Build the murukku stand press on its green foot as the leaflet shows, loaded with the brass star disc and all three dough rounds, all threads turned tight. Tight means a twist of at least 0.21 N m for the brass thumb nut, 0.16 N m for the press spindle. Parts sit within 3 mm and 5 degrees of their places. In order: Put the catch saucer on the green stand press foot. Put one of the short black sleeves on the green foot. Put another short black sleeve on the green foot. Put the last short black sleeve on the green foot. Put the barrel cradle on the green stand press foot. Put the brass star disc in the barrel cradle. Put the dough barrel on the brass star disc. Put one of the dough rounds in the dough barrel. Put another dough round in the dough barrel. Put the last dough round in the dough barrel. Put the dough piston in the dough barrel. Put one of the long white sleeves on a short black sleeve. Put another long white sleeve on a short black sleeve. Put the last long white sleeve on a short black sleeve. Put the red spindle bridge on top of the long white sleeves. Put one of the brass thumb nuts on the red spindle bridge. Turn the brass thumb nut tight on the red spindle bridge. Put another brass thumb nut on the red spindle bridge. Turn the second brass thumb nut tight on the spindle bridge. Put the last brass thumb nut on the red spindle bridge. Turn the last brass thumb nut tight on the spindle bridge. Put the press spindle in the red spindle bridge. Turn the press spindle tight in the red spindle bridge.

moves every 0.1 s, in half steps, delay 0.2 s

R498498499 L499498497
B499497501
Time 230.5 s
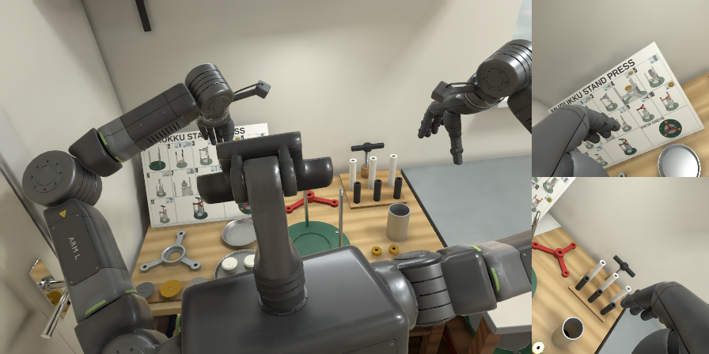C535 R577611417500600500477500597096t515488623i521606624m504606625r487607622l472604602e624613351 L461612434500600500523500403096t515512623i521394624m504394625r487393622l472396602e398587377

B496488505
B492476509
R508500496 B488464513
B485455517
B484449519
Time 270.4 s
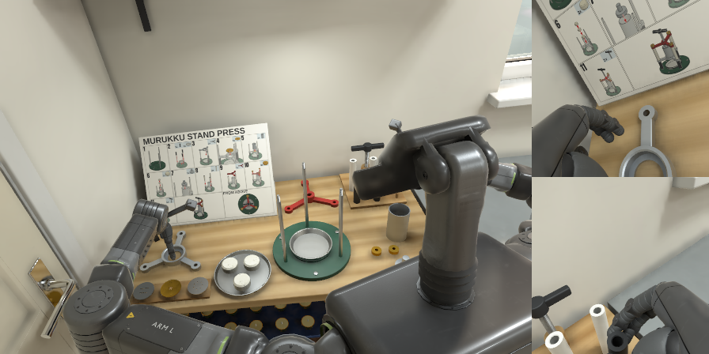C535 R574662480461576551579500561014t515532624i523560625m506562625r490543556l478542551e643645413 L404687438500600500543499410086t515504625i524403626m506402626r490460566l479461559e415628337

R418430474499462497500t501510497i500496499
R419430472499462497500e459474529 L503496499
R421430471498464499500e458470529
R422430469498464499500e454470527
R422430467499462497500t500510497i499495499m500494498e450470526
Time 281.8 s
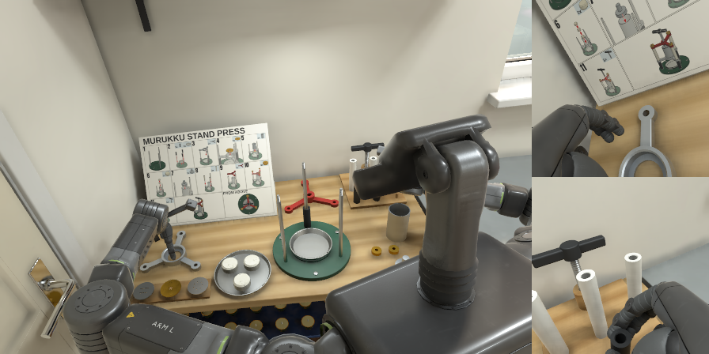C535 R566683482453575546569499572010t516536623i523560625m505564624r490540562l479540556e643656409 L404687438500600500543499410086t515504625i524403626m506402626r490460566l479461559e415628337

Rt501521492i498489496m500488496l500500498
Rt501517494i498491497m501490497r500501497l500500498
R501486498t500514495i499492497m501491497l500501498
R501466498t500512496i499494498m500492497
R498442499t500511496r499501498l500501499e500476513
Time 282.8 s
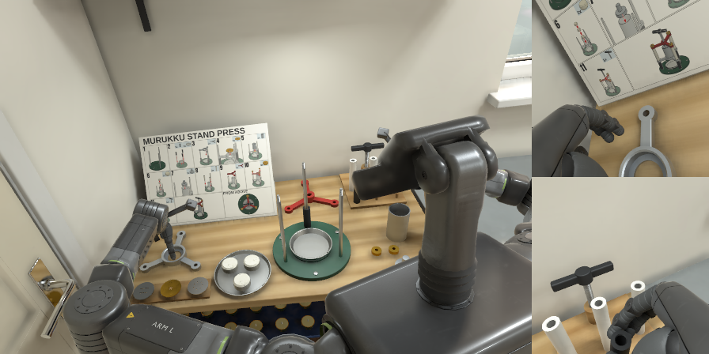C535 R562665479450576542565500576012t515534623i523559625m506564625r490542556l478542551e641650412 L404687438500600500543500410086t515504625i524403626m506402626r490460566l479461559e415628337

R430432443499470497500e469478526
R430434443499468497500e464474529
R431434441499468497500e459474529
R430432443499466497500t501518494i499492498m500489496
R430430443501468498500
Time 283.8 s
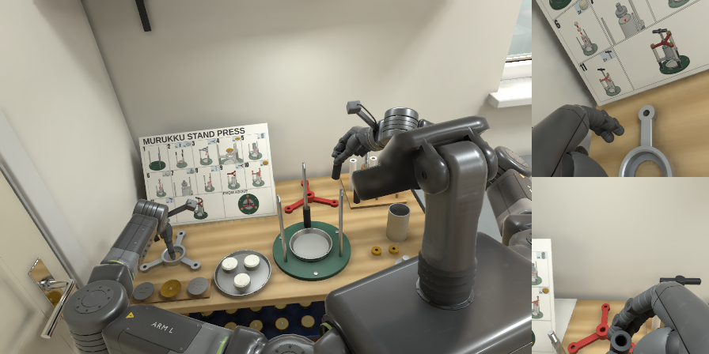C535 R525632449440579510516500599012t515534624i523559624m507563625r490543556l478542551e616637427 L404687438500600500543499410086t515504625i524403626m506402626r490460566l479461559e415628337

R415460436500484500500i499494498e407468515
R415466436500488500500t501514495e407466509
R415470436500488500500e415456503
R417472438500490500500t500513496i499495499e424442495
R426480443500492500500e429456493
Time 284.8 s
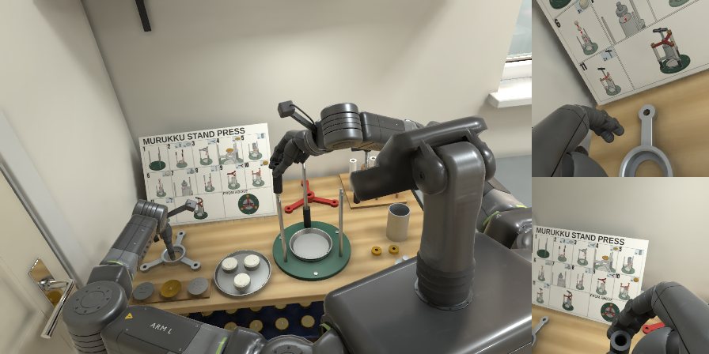C535 R489620423441580499498499600012t515534624i523559625m506563625r490543556l478542551e581619428 L404688438501600500543499410086t515504625i524403626m506402626r490460566l479461559e415628337

R503498499i499497499
Rt500513496i499496499m500492497
R499504497502500494500t501515495i499494499e495486496
R496508499502500486500i499494498m500491496e491476495
R496514499502500486500i499495498e491478495
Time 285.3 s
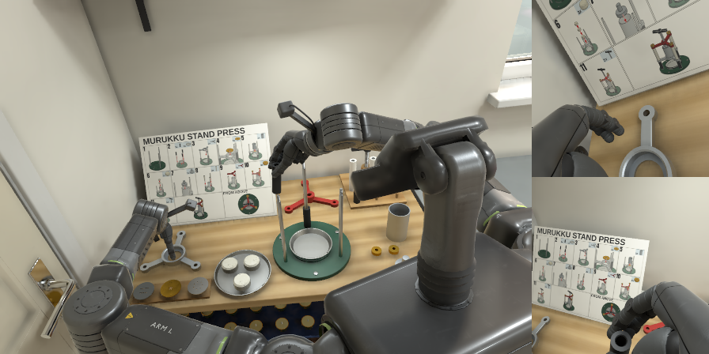C535 R489620423442581499498499600012t515534624i523559625m506563625r490543556l478542551e581618428 L404687438501600500543499410086t515504625i524403626m506402626r490460566l479461559e415628337

R499522497501500490500t500512496m500492497e497486497
R501524498i499496499
R503530499501500498500
R503546499
R503560499
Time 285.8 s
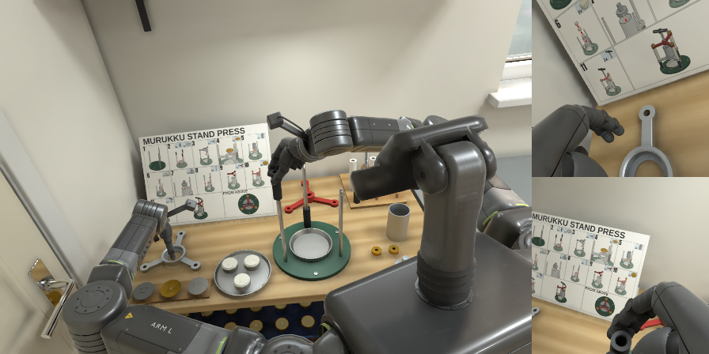C535 R488627423448586500497498600012t515534624i523559625m506563625r490543556l478542551e580616428 L404687438501600500543499410086t515504625i524403626m506402626r490460566l479461559e415628337

R503580499
R503594499t500511497i500496499m500493497e513554506
R503602499t500510497e515556505
R504602499i499497499e514558502
R503600499t500510497e513560500
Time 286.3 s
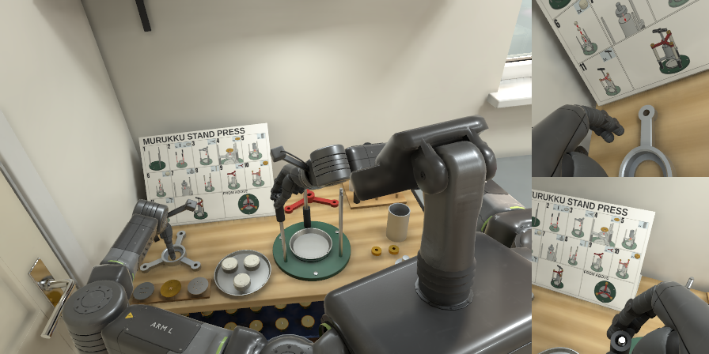C535 R488651423448586500497498600012t515534624i524559625m506563625r490543556l478542551e583629429 L404687438501600500543499410086t515504625i524403626m506402626r490460566l479461559e415628337

R503600499t500509497i499498499e512558495
R503596499m500494497e511564493
R504586499e509564490
R503566499t501512496i500496498m500493497
R503546499500500500500t501515495i499494498m500491497
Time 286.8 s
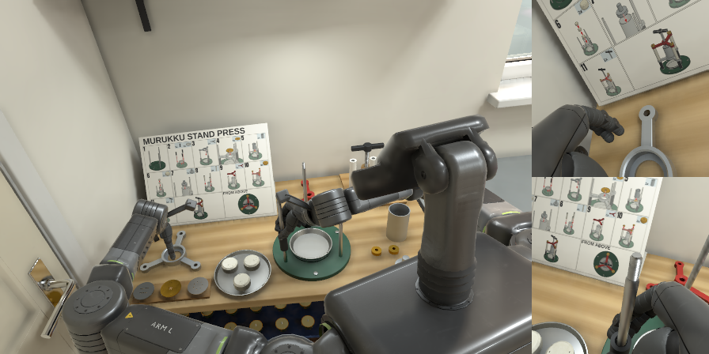C535 R488674423449586500497498600013t515534624i523559625m506563625r490543556l478542551e586645428 L404688438501600500543499410086t515504625i524403626m506402626r490460566l479461559e415628337

R503532499t501517494m500490496
R503524499t501518494i499493498m500489496
R503512499
Rt501517494
R503500499t501516494i499494498
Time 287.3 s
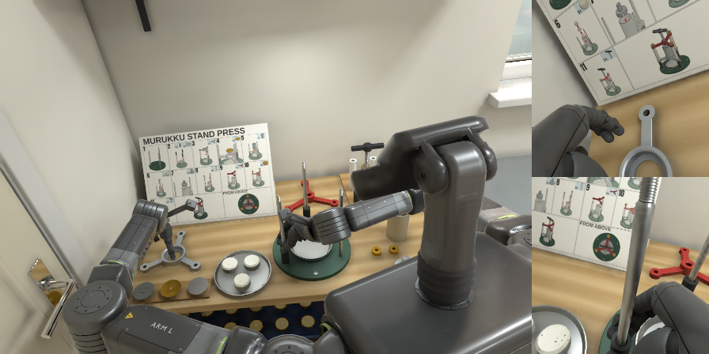C535 R488683423448586500497498600011t515535624i524559625m506564625r490543556l478542551e586650426 L404687438501600500543500410086t515504625i524403626m506402626r490460566l479461559e415628337

Rt501514495i499495498m500490496
hold
Rt500507498i499498499m500495498
Rt499500500i500499500m499500500
Rt500499500i500501500m499501500
Rt500499500i500502500m500502500
Rt500499500i500502500m500502500
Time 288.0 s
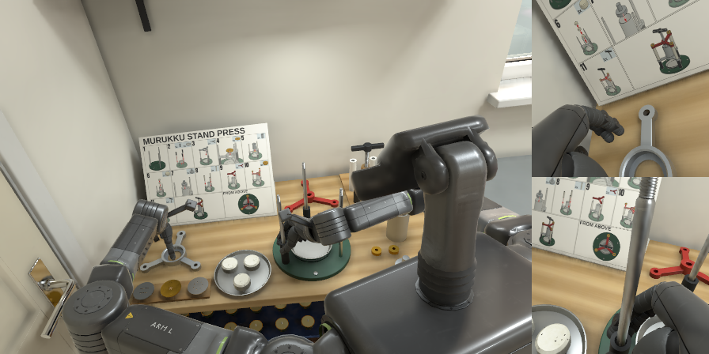C535 R488683423449586500497498600015t515532624i524560625m506564625r490543556l478542551e586650426 L404687438501600500543499410086t515504625i524403626m506402626r490460566l479461559e415628337

Rt500498500i500503500m500503500
Rt500493500i500507500m500506500r500498504l500498503
Ri500507500m500504500
Rt500495500m500501500r500498507l501498506
Rr500500504l500500504
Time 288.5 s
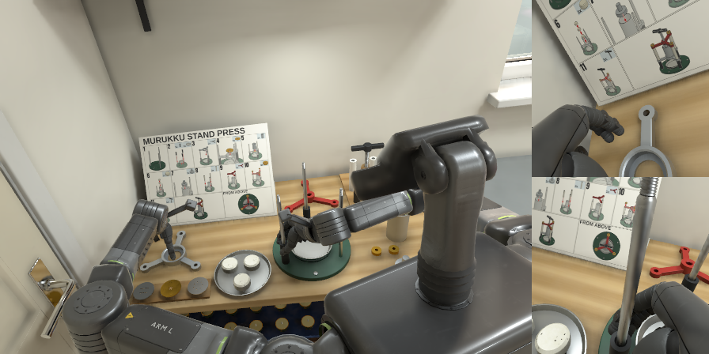C535 R488683423449586500497498600028t515526624i524568625m506570625r490541559l478540553e586650426 L404687438501600500543499410086t515504625i524403626m506402626r490460566l479461559e415628337

Ri500501500r500500504l500500502
Rl500500502
Rr500500502
Rr500500502
Rl501500501
Rr500499501
hold
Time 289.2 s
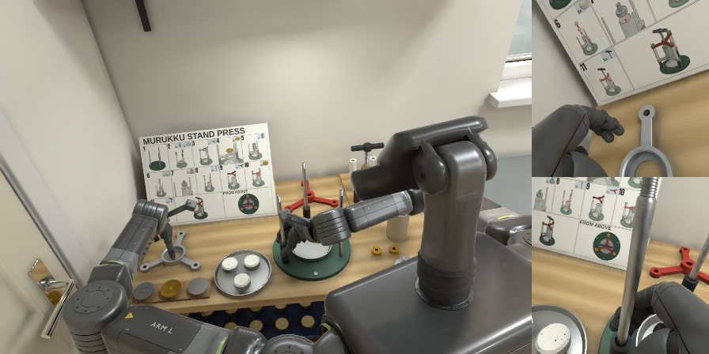C535 R488683423449586500497498600030t515524624i524569625m506569625r490540566l479540559e586650426 L404687438501600500543499410086t515504625i524403626m506402626r490460566l479461559e415628337

Rt500499500l500500501
R504498499
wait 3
R515476498t500498500i500503500m500503500
R527452500
R532428499e519458512
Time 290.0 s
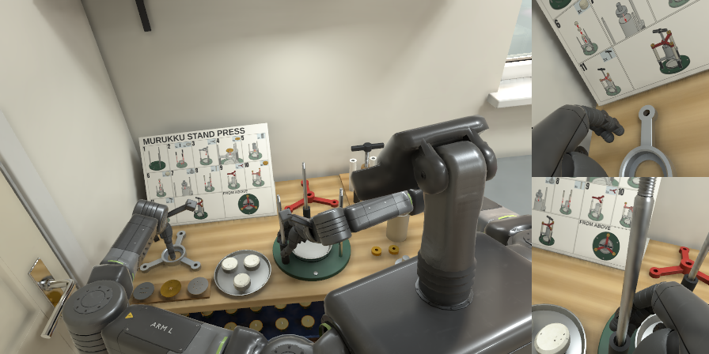C535 R489682422449586500497498600032t515523624i524570625m506570625r490540566l479540560e587650427 L404688438501600500543499410086t515504625i524403626m506402626r490460566l479461559e415628337

R527414500e513448512
R515398498e501442511
R506394500e489442507
R503390499e486438504
R503392499e485438502
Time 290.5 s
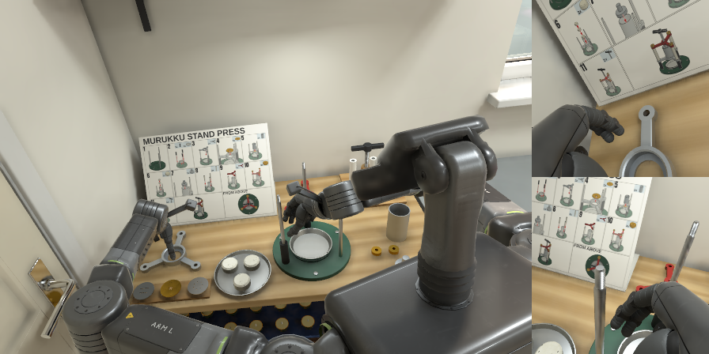C535 R494659423448586500497498600035t515522624i524572625m506572625r490540566l479540560e589637429 L404687438501600500543499410086t515504625i524403626m506402626r490460566l479461559e415628337

R503404499e485444500
R506424502
R520458517499504502500
R537488535499510504500
R557516553501512504500
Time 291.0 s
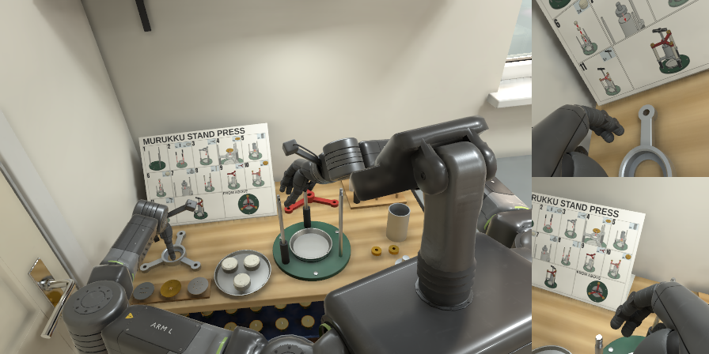C535 R495638424448586500498498600035t515522624i524572625m506572625r490540566l479540560e588625430 L404687438501600500543499410086t515504625i524403626m506402626r490460566l479461559e415628337

R566528563501512504500
R573536567501512504500e590532494
R574540565501512504500e592530489
R576542566501514504500
R575544563500514506500
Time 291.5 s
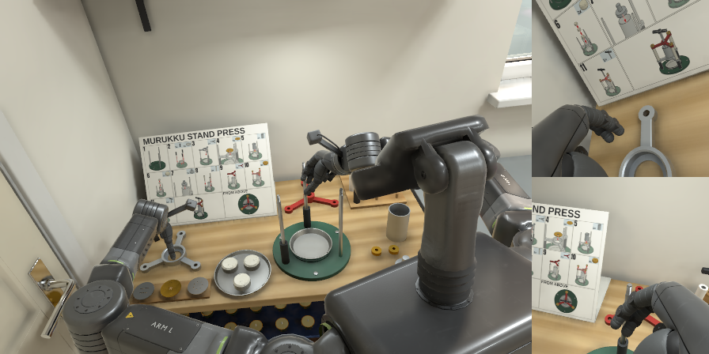C535 R511646440445584506509498600035t515522624i524572625m506572625r490540566l479540560e608632429 L404687438501600500543500410086t515504625i524403626m506402626r490460566l479461559e415628337

R575544561500516506500
R578546560500518506500
R580546559500520506500e573520468
R579546556502522507500e569516467
R578546558502524507500
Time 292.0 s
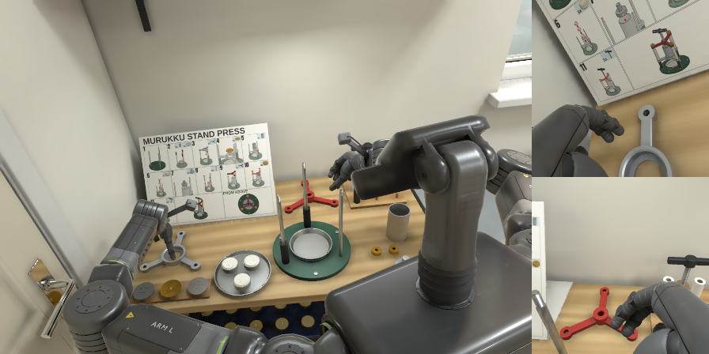C535 R531658457443581514524499597035t515522624i524572625m506572625r490540566l479540560e629640422 L404687438501600500543499410086t515504625i524403626m506402626r490460566l479461559e415628337

R574546559501524509500
R568544563502524507500
R560542563502520507500
R548534553503516505500
R536524539503512503500
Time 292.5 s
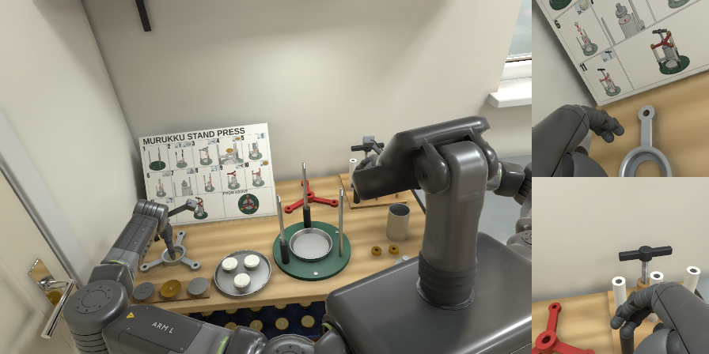C535 R549670473442577527542500591035t515522624i524572625m506572625r490540566l479540560e641645414 L404687438500600500543500410086t515504625i524403626m506402626r490460566l479461559e415628337

R519510521
hold
hold
hold
hold
hold
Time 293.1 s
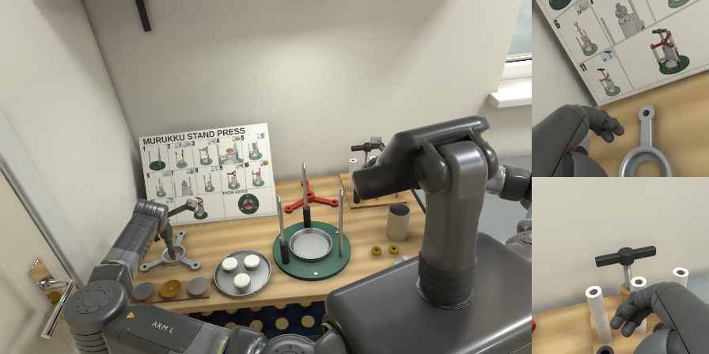C535 R553673479442575531547500588035t515522624i524572625m506572625r490540566l479540560e643646413 L404687438500600500543499410086t515504625i524403626m506402626r490460566l479461559e415628337

R499498497
Re499494502
hold
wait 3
R495512503
R490526505
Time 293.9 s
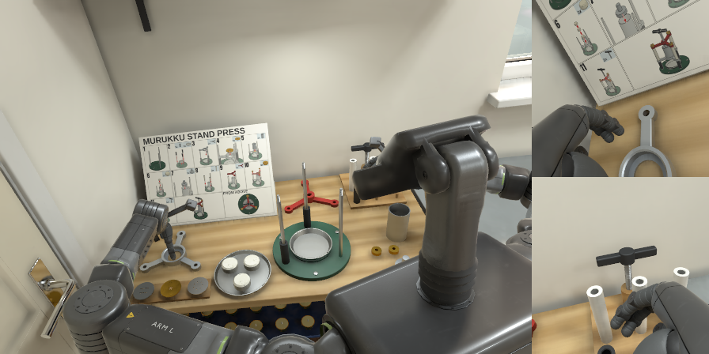C535 R553673479442575531547500588035t515522624i524572625m506572625r490540566l479540560e642646413 L404687438500600500543499410086t515504625i524403626m506402626r490460566l479461559e415628337

R487536507
R487534507499502502500t500502500i500499500m500498500
R490528505t500503500i500497500m500496500
R493520502500500500500
R498510499t500503500i499500500m500499500
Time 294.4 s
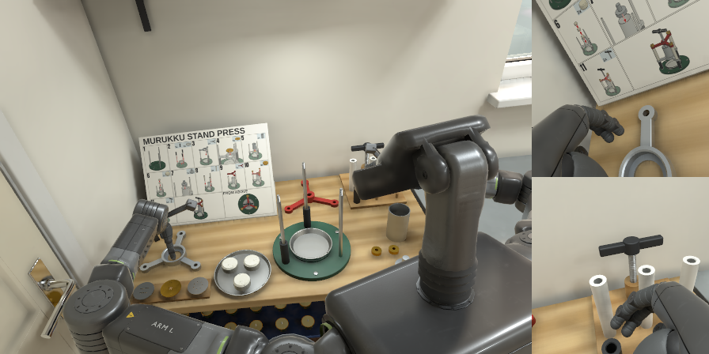C535 R550681481442575531548500588032t515523624i524571625m506570625r490540566l479540560e639650414 L404687438500600500543499410086t515504625i524403626m506402626r490460566l479461559e415628337

R501504498t501515497i499494499m500494498r500500498l500500498
Rt500501500i500501500m500499500r499500500l500499500
Rt501508498i500495500m500495499r500500499l500500499
Rt502518494i499490498m499489497r500500497l501500498
Rt504533485i498482494m499483493
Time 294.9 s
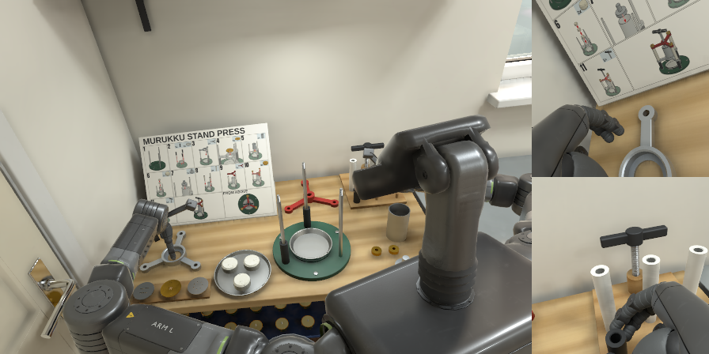C535 R550683481442575531547500588021t516531623i523568625m506566624r490540565l478539559e639650414 L404687438500600500543499410086t515504625i524403626m506402626r490460566l479461559e415628337

Rt502525489i498487496m499486494r500500497l501501497
Rt502527488i498484495m500485494r500500497
Rm500484494l500500498
Rt503528487i498483494r500500497l500500498
Rl500500498
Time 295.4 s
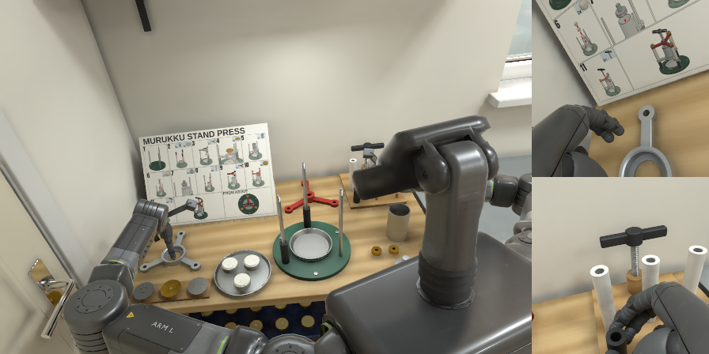C535 R550683481442575531548500588013t516535622i523564625m505563624r490540561l479540555e639650414 L404687438500600500543499410086t515504625i524403626m506402626r490460566l479461559e415628337

Rt502528488i498485495r500501497l500501498
hold
R500486500t502526488i498486495m500486494l500501498
R500468500t502525489m500487494r500501499
R499446497t502524490i499487496m500487495l500501499
R499426496500496500500m500488495r500502499e501468509
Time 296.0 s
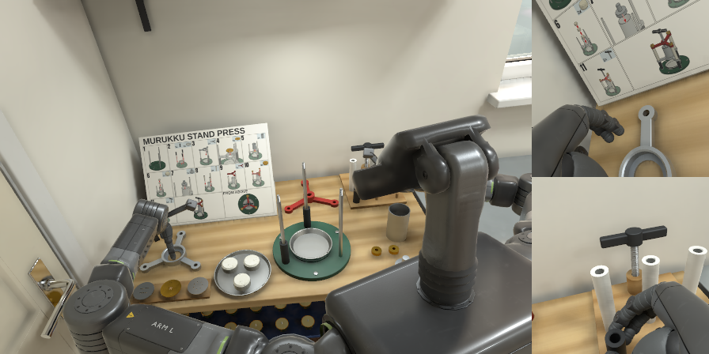C535 R550681481442575531548500588013t516535623i523564625m505562624r490541557l478541551e639650414 L404687438500600500543499410086t515504625i524403626m506402626r490460566l479461559e415628337

R495418488500488500500t501523490e506460506
R489420476501476498500t501522491i498488496
R481424461499466497500t501521491i498489496m500488495r499501500
R478426449499462497500t501520492m500489495
R474426444499460497500i498490496
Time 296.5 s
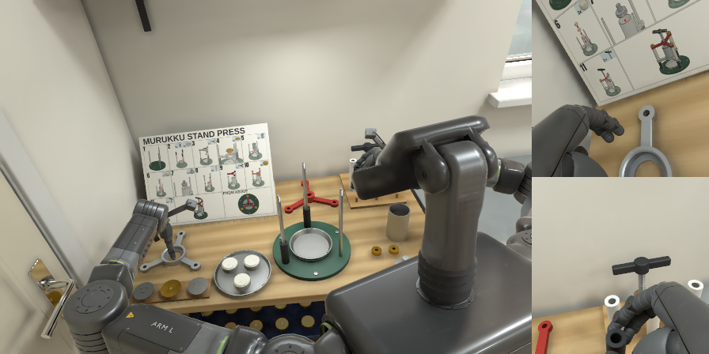C535 R548663477440576524537500593013t516535623i524563625m506563625r490543556l478542551e641641415 L404687438500600500543499410086t515504625i524403626m506402626r490460566l479461559e415628337

R471424439499460497500
R469422438501462498500t501522491i498489497m499488495
R470424436501462498500t502524490i498488496m499487494
R472424435499460497500t502526489i497487496m500486494e496466507
R473424433499460497500t502527488i497485495m500484493
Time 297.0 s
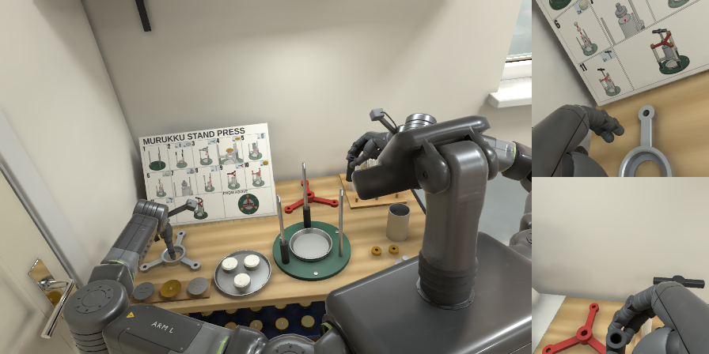C535 R539643460437578500500500600013t516535623i524563625m505563625r490543556l478542551e641634415 L404687438500600500543499410086t515504625i524403626m506402626r490460566l479461559e415628337

R473428433501462498500t502526489m500485494
R473432431500462500500
R475440432501462498500
R478450430501462498500t501524490i498487496m499487494
R478462430501462498500t501522491i499488496
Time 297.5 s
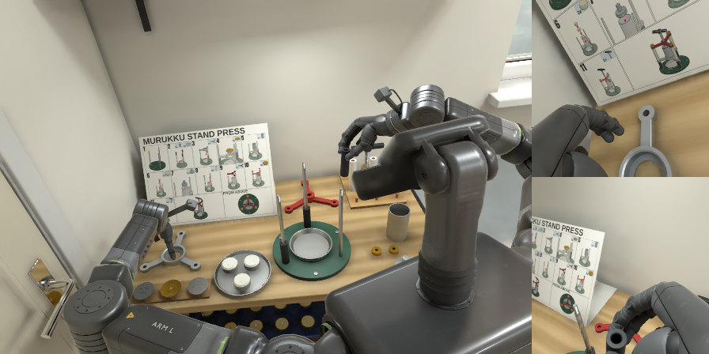C535 R533626444441579481469500595013t516534623i523563625m506562625r490543556l478542551e637627418 L404687438500600500543499410086t515504625i524403626m506402626r490460566l479461559e415628337

R479476433501462498500t501521492i499489496m500488495
R484484443501468498500t501520493
R489494455500474500500t501519493i498490497m500489495
R494498471500484500500i498491497
R498500487500492500500t501519493i498492498m499490496
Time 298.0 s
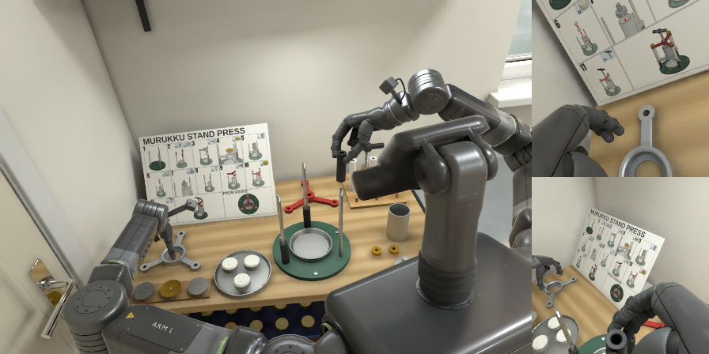C535 R528620427452580465441500581014t515533624i524562625m507562625r490543556l478542551e632625421 L404687438500600500543499410086t515504625i524403626m506402626r490460566l479461559e415628337

hold
Rt501520492i498491497
hold
hold
hold
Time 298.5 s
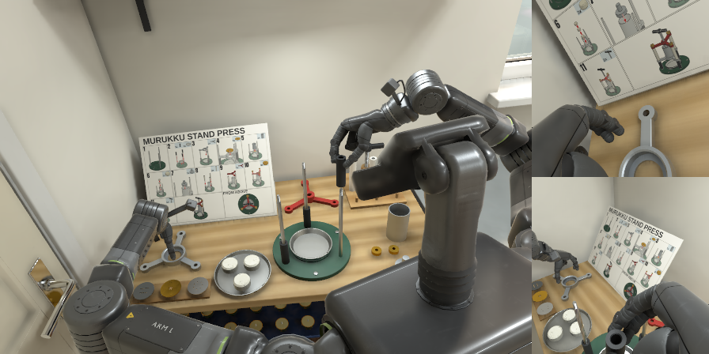C535 R527620425454580462437500578014t516534623i523563625m506562625r490543556l478542551e631625421 L404687438500600500543499410086t515504625i524403626m506402626r490460566l479461559e415628337

Rt501520493i499490497m500489495
hold
hold
R503506497507500498500
R504514495513500498500
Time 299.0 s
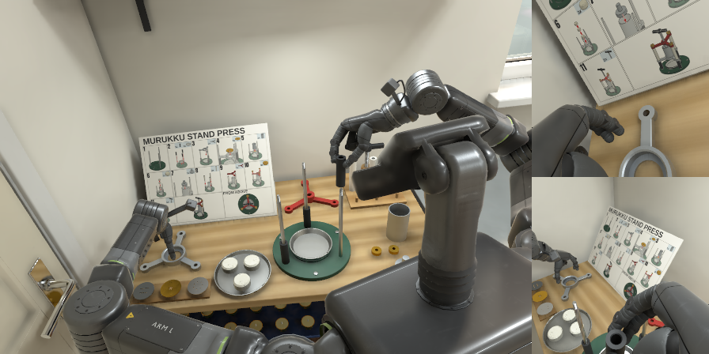C535 R527620425454580462437500578014t515534623i524563625m507562625r490543556l478542551e631625421 L404687438500600500543499410086t515504625i524403626m506402626r490460566l479461559e415628337

R502522494513500498500t501518493i498491497
R501528496
R503536499503500499500
R503546499
R503566499t502520493e521526488
